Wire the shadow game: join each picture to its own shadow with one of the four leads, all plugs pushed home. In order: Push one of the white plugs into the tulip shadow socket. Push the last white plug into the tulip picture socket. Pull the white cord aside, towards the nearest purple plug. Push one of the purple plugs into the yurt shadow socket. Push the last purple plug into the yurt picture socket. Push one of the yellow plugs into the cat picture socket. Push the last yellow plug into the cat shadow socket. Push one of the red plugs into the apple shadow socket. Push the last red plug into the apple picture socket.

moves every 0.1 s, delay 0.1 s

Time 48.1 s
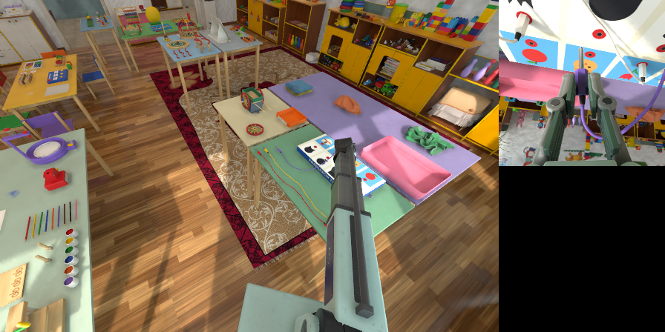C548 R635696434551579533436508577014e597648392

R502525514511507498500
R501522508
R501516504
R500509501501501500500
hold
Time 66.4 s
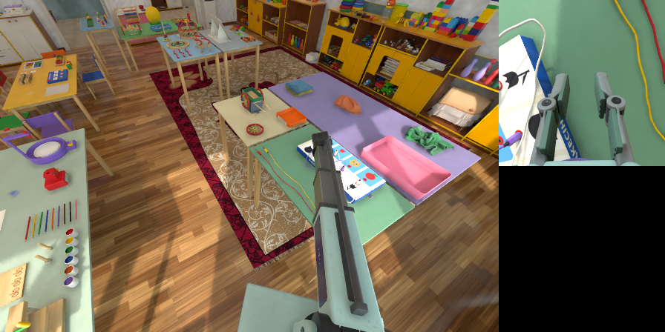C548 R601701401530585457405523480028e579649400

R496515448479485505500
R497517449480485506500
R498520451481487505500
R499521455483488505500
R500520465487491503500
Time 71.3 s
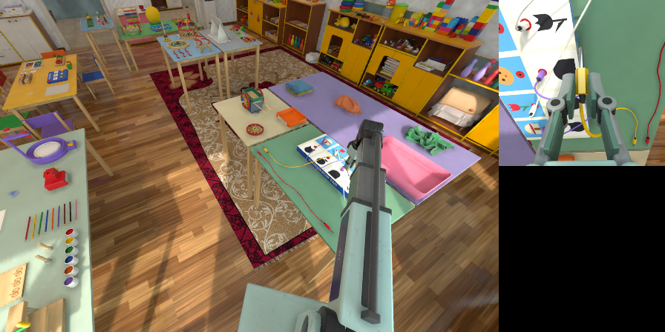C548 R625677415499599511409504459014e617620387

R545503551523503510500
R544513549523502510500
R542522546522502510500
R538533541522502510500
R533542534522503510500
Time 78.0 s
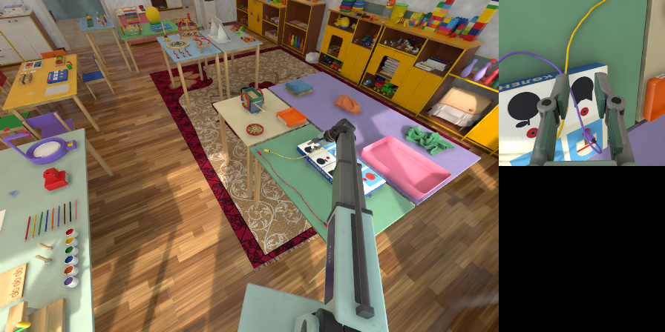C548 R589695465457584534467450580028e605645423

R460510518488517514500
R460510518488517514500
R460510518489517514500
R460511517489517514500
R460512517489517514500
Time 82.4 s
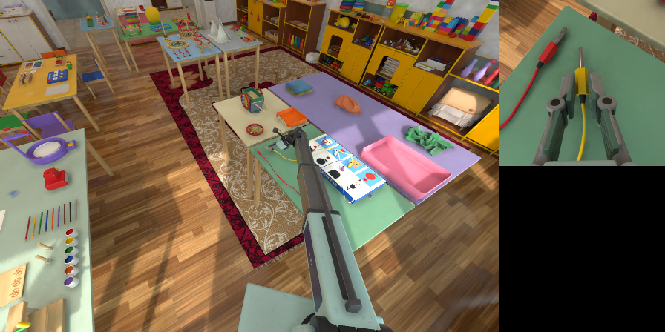C548 R538720489439574529541498591014e570672449

R530476502494496479500
R532478503494496477500
R533479504494496476500
R534480505493496476500
R535481505493496476500
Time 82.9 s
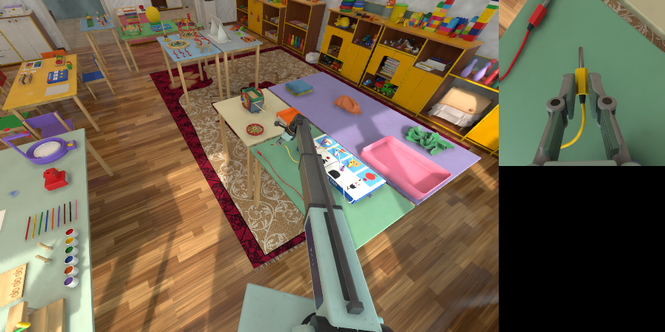C548 R551711490464591519535494594014e569655455

R536482506493496476500
R536483506494496476500
R537484506494496476500
R537485506494496476500
R537485507493496476500
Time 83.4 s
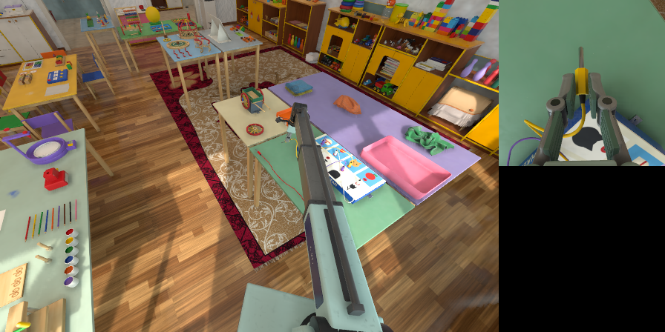C548 R566704493495600509527493596014e566645463

R537485507493496476500
R537487507493496476500
R538488507494496475500
R538490507494495475500
R539491508494495476500
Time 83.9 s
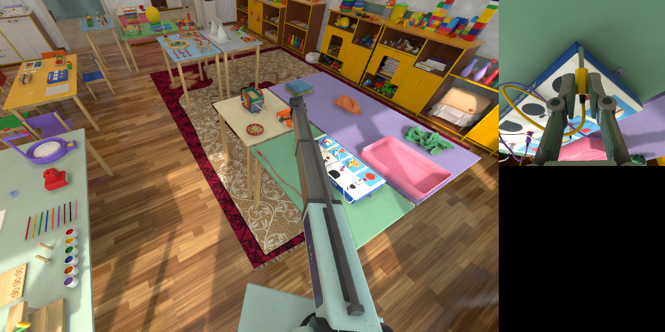C548 R581698496529596500519494598014e563642471

R539493508493496476500
R539497508493496476500
R537502508494496476500
R533510506494496479500
R528516502495497482500
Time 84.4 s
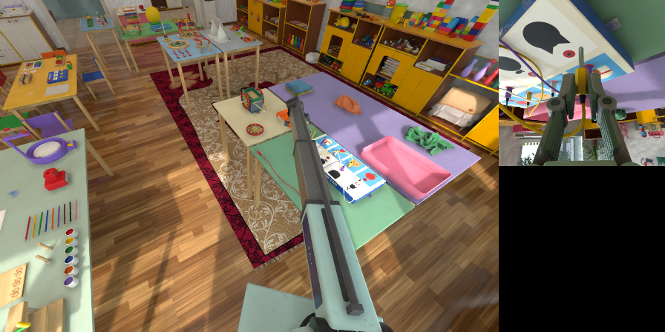C548 R597698499558581495512498599014e562649477

R523520496497498487500
R518520489
R515514484499499496500
R513509481
R510505483
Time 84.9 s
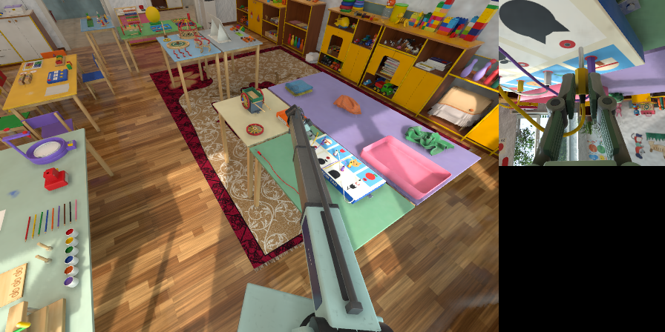C548 R605705494568573493509500600014e564659474

R507502486500500500500
R504501492
hold
hold
hold
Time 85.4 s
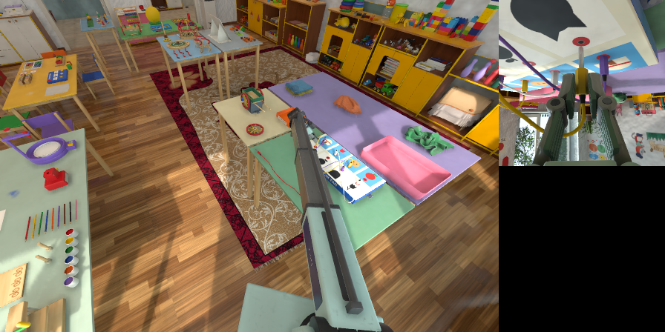C548 R607705491568573493509500600014e566659470

hold
hold
hold
hold
hold
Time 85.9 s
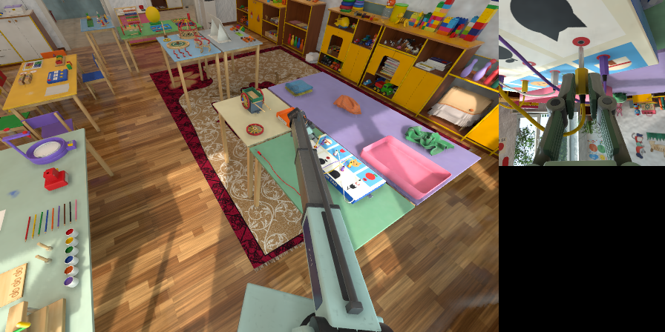C548 R607705491568573493509500600014e566659470

hold
R500502500
R500504500
R500507500
R500510500
R500512500
R500514500
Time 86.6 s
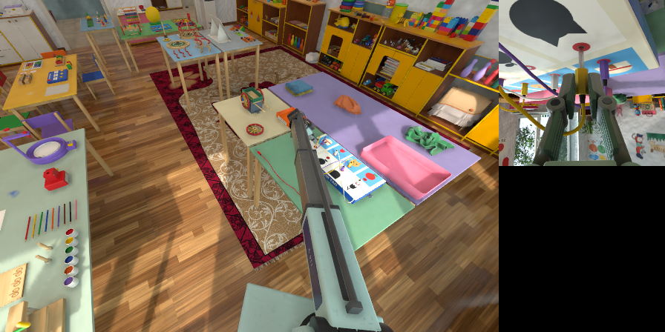C548 R607708491568573493509500600014e566662470

R500514500
R500515500
R500516500
R500517500
R500518500
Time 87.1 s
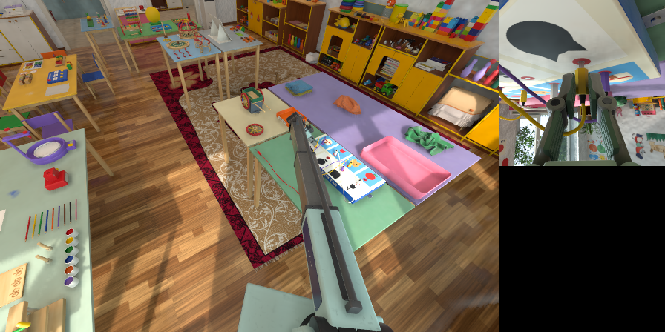C548 R607713491568573494509500600014e566667471

R501519500
R501515500
hold
hold
R501507500
R501502500500500502514
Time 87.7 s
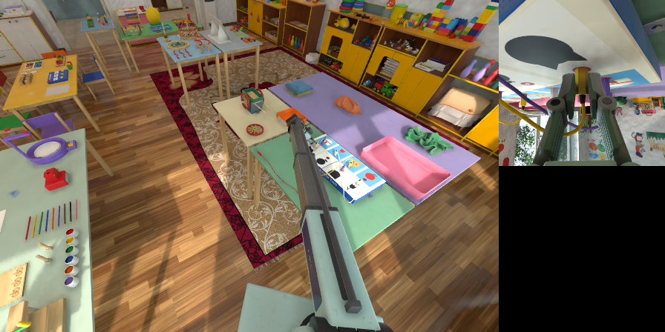C548 R607715492569572494509500600014e565669471

R501501500
hold
hold
R499497500
R498495500
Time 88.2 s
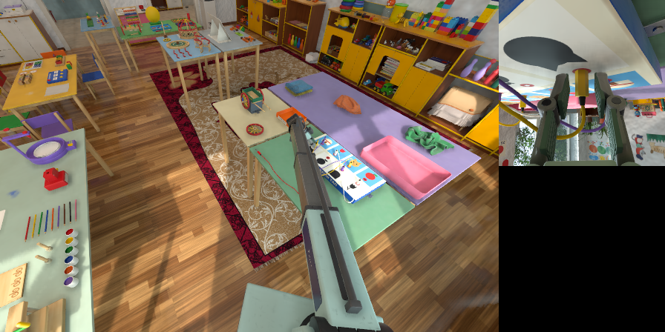C548 R607715491568573494509500600028e566668470

R495490501
R491479501
R486469501500501501500
R483458501502502504500
R480452501504504507500
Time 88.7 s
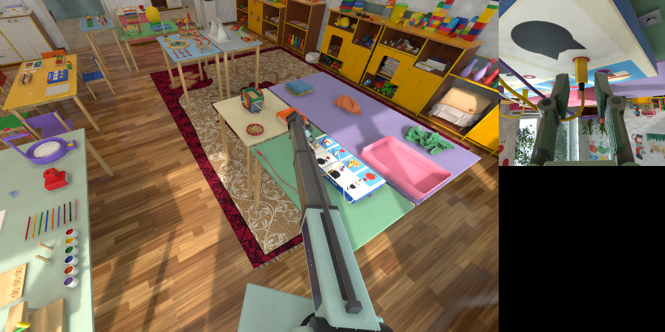C548 R603708491567574493510500600028e563660470

R479453501507506511500
R476460499509508515500
R472471497511509518500
R468482494511510519500
R463491491512510519500
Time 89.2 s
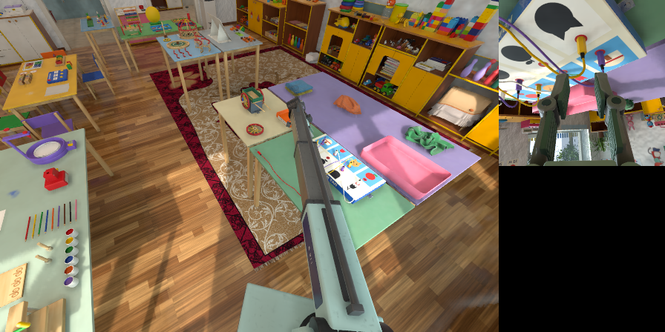C548 R594691491552585497520491598028e562639467

R460498490512510519500
R459502489512510519500
R459505489512510519500
R460507489511510520500
R460508488511510520500
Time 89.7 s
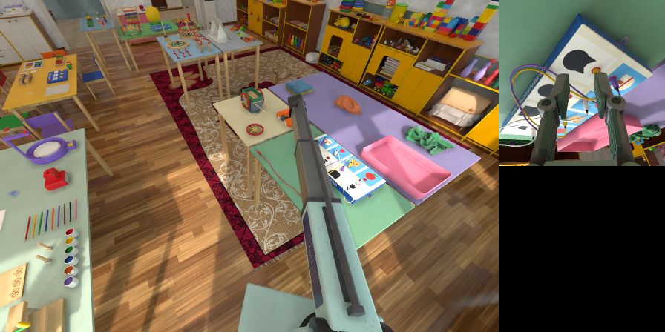C548 R577691487528596507537483591028e560635457

R460509488512510520500
R459510488512510520500
R459510489512510519500
R460511489512510519500
R461511490512510519500
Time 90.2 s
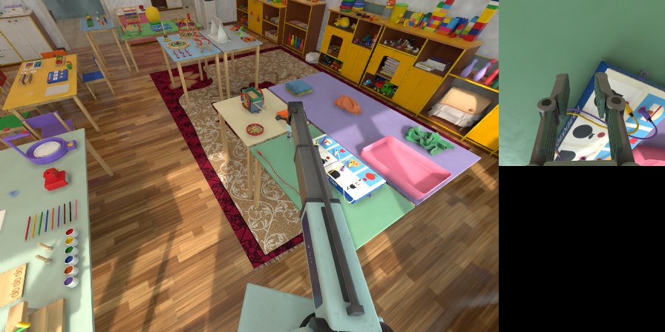C548 R561695482503598521555481582028e557638444

R461512489512510520500
R461513490512510520500
R461514490512510520500
R462515491512510519500
R463517490512510519500
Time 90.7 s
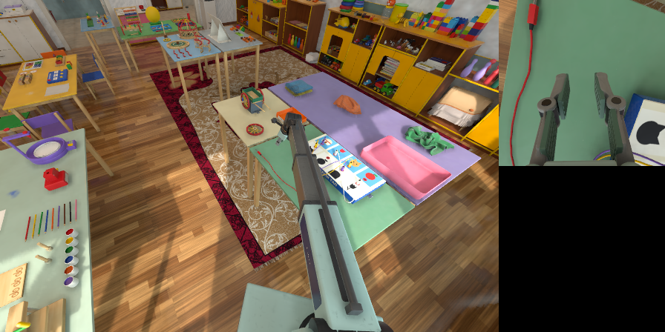C548 R545700478481591538570485570028e554647430

R464518491512510519500
R465519492512509519500
R467521494511509519500
R471523496510508517500
R478521498508507513500
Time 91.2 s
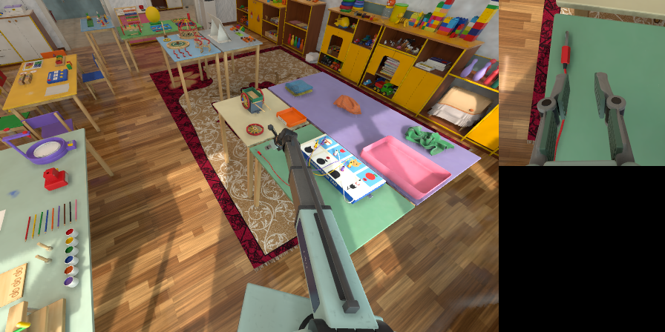C548 R530708475465576556582495557028e549661418

R485518499505505509500
R492511500
hold
hold
hold
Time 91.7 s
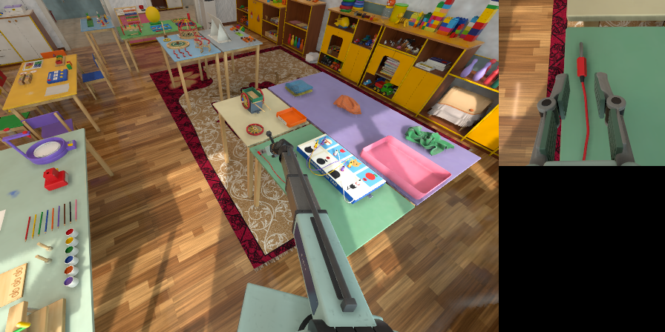C548 R525714475461568562585500553028e547668416

R497506504
R495513508
R491522514
R489528518
R488528517
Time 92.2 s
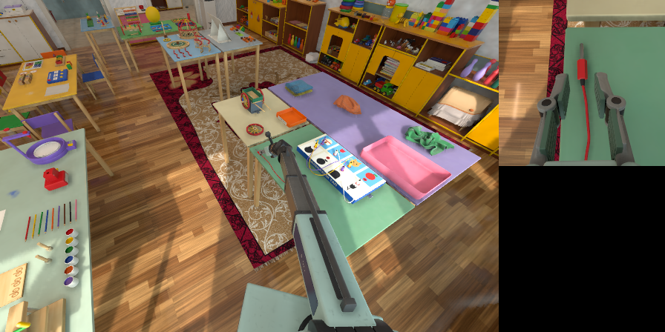C548 R523718478461568562585500553028e545673420

R490525514
R493518510
R496512506
hold
hold
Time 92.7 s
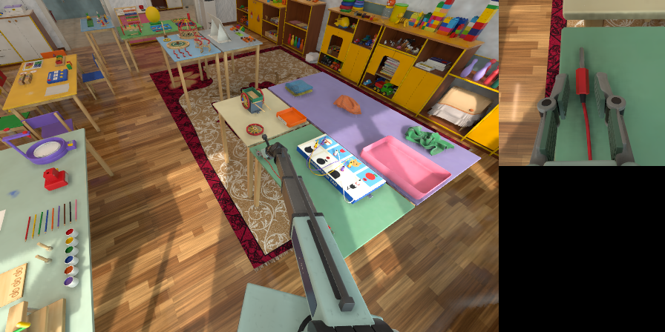C548 R520727483461568562585500553028e543680424

hold
R500500500501500500472
hold
hold
hold
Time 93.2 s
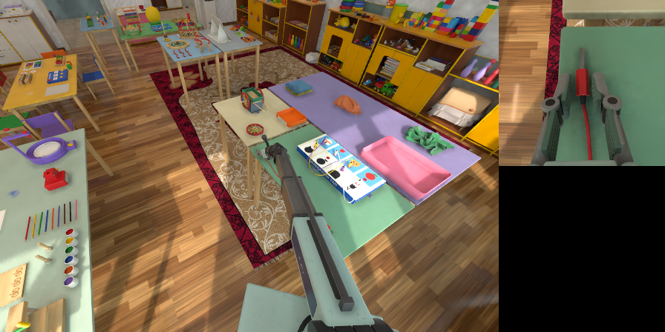C548 R520727483461568562585500553015e542680424

hold
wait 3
R502495498
R504489496499499499500
R508479493499498497500
R512472491498495493500
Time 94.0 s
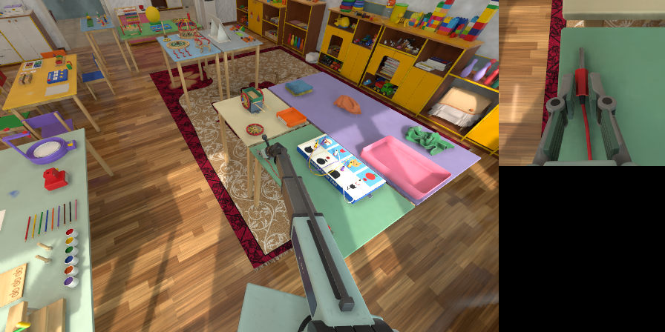C548 R521725482461568562585500553014e543677423

R519468490497492489500
R525467490495489485500
R531469491494488482500
R535471492494487481500
R538475492494487480500
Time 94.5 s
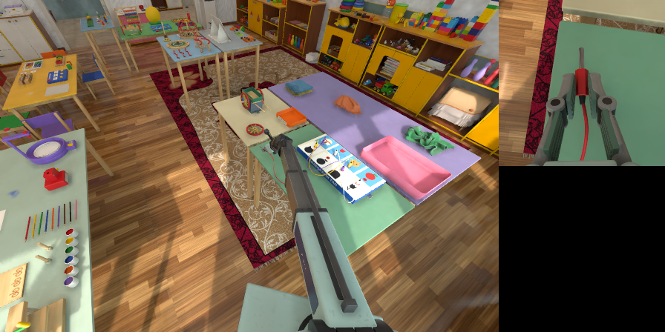C548 R530712478467578553576488564014e549660424

R539477492494486480500
R540479492494486480500
R541481492494486480500
R542482492494487480500
R542483493494487480500
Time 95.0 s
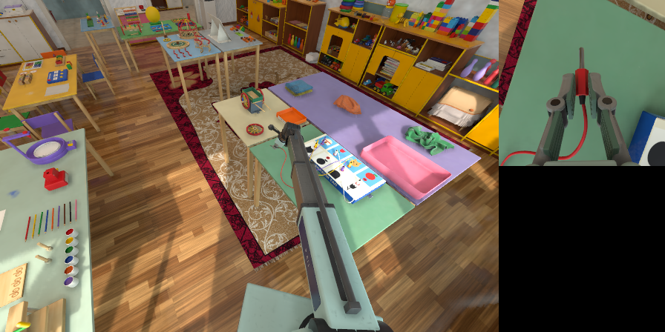C548 R546703475482589541557475579014e556647427

R543484493494486480500
R544484493494486480500
R545486493494486479500
R544487493494487479500
R544488494494487480500
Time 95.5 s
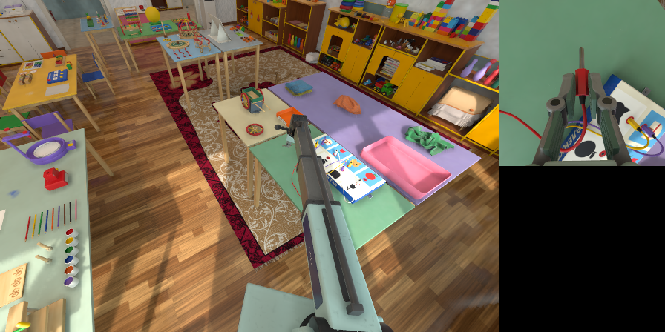C548 R564697472501595532532470590014e562640429

R545489494494486480500
R546490494494486480500
R546491493494486480500
R546492493494487480500
R546493494494487479500
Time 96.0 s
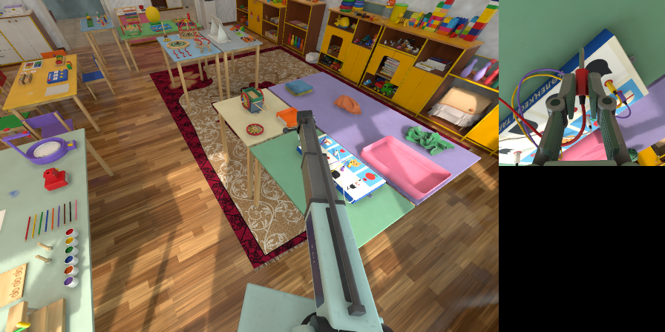C548 R582693469522594526505472596014e568637429

R545495495494486479500
R546497495494486479500
R546499494494486480500
R546501494494487480500
R545505494494487480500
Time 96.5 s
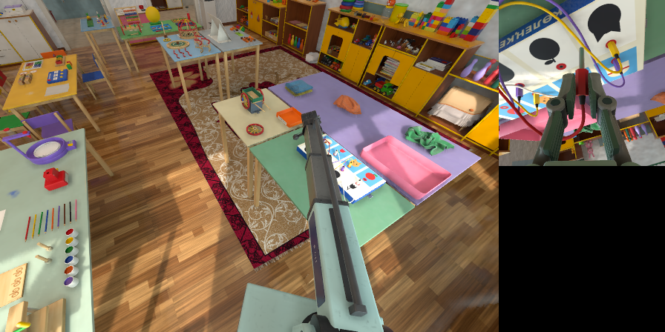C548 R601691467543587525480483596014e574640428

R544510495494487480500
R541518495495488482500
R536525496495490485500
R526530497497493490500
R517530498498496494500
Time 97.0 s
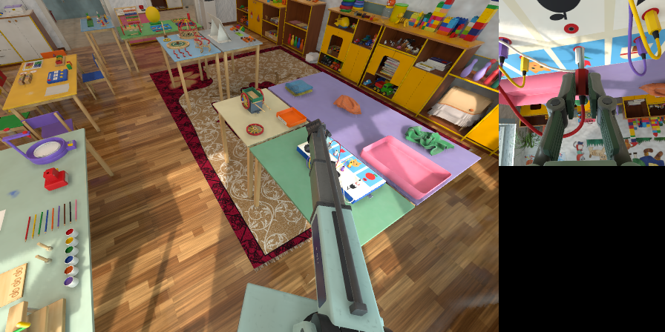C548 R618697465559576527461498592014e580652425

R509525499499498497500
R504517500
R501510500
hold
hold
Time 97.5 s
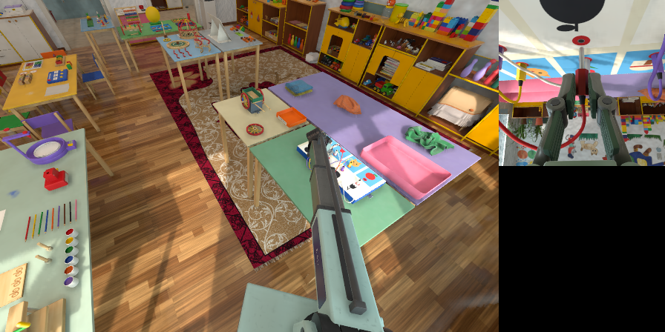C548 R621706464562574528459500591014e581658425

R500500500
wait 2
R500501500
R500503500
R501505500
R501506500
R500507500
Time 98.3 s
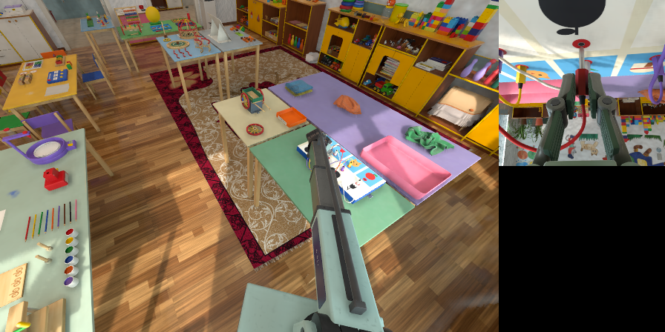C548 R621707464561574528459500591014e582660425

R500507500
R500506500
R500504500
hold
hold
